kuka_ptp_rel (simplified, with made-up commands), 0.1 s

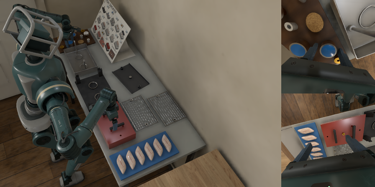R joints 51 102 -35 133 -73 96 -144, 270 -375 1030, 0 0 -100, 0 100 0, 110. L joints 26 96 -51 104 89 -64 -35, 324 513 838, 0 1 -100, -71 -71 -1, 66. Torso joints 378. Base. Camera -24 -1195 2319, 31 55 -78, 89 -46 3

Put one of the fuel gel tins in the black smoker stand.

L: GRIP(46.1)
